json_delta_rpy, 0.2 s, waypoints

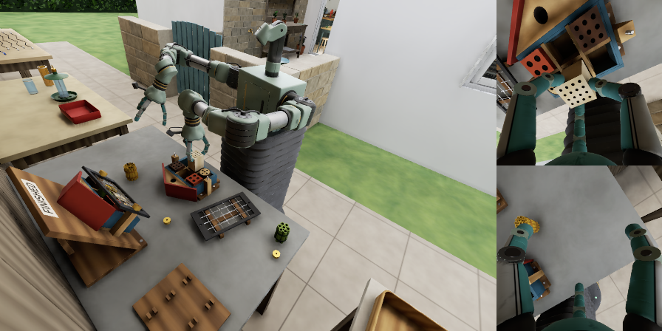R 492 -318 198, 46 -10 -88, -73 -60 -32, 142, tips 0 -82 147, 71 41 147, -71 41 147. L 418 -14 138, 0 3 -100, 17 -98 -3, 45, tips 0 24 145, 30 -16 146, -30 -16 146. Base. Camera 797 693 738, -56 -54 -63, -76 64 11

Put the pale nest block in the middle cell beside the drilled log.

{"right": {"position": {"x": -0.1, "y": 0.2, "z": 0.1}, "rotation": {"roll": -0.1, "pitch": 0.0, "yaw": 0.0}, "thumb": {"thumb_x": 0.0, "thumb_y": 0.1, "thumb_z": 0.0}, "middle": {"middle_x": 0.1, "middle_y": 0.0, "middle_z": 0.0}}, "left": {"position": {"x": -0.2, "y": -0.7, "z": -16.2}, "rotation": {"roll": 0.3, "pitch": 0.1, "yaw": 0.2}, "grip": 0.22, "thumb": {"thumb_x": 0.0, "thumb_y": -6.1, "thumb_z": -2.5}, "index": {"index_x": -24.8, "index_y": 6.4, "index_z": -9.0}, "middle": {"middle_x": 26.0, "middle_y": 5.0, "middle_z": -10.0}}, "base": {"forward": 0.1, "left": 0.0, "turn_left": 0.0}}
